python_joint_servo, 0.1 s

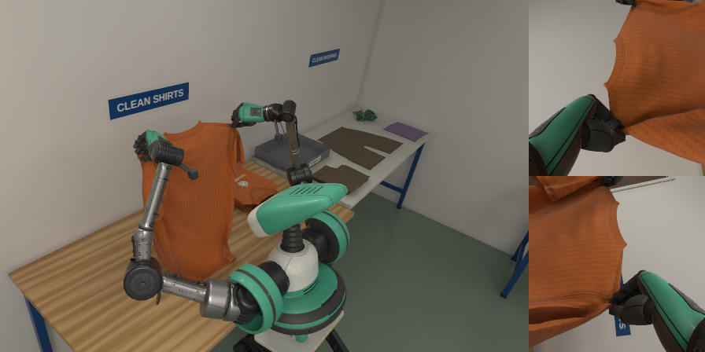R joints 114 34 -27 94 64 -99 -22, 515 -188 1377, 73 -15 -67, 48 81 34, 0, tips 15 43 125, 21 55 126, 5 43 123, -12 47 122, -28 49 110. L joints 122 46 -40 92 75 -90 -21, 514 221 1381, 72 17 -67, -50 79 -34, 0, tips 14 -38 125, 20 -52 126, 4 -50 126, -12 -47 122, -27 -49 110. Torso joints 184. Base. Camera -367 821 1964, 50 -70 -51, -77 -63 11
right.servo_j([1.989, 0.587, -0.467, 1.636, 1.116, -1.721, -0.379])
right.gripper.move(0.000)
right.move_thumb(0.015, 0.043, 0.125)
right.move_index(0.021, 0.055, 0.126)
right.move_middle(0.005, 0.043, 0.123)
right.move_ring(-0.012, 0.047, 0.122)
right.move_little(-0.028, 0.049, 0.110)
left.servo_j([2.130, 0.795, -0.701, 1.613, 1.313, -1.573, -0.363])
left.gripper.move(0.000)
left.move_thumb(0.014, -0.038, 0.125)
left.move_index(0.020, -0.052, 0.126)
left.move_middle(0.004, -0.050, 0.126)
left.move_ring(-0.012, -0.047, 0.122)
left.move_little(-0.027, -0.049, 0.110)
torso.move(0.184)
base.move(0.000, 0.000, 0.000)

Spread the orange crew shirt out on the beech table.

right.servo_j([2.071, 0.562, -0.478, 1.588, 1.096, -1.739, -0.388])
right.move_thumb(0.019, 0.076, 0.108)
right.move_index(0.019, 0.034, 0.117)
right.move_middle(0.005, 0.038, 0.120)
right.move_ring(-0.012, 0.046, 0.122)
left.servo_j([2.226, 0.777, -0.742, 1.558, 1.321, -1.574, -0.371])
left.move_thumb(0.019, -0.073, 0.109)
left.move_index(0.019, -0.031, 0.117)
left.move_middle(0.005, -0.039, 0.121)
left.move_ring(-0.012, -0.046, 0.122)
left.move_little(-0.027, -0.049, 0.109)
torso.move(0.180)
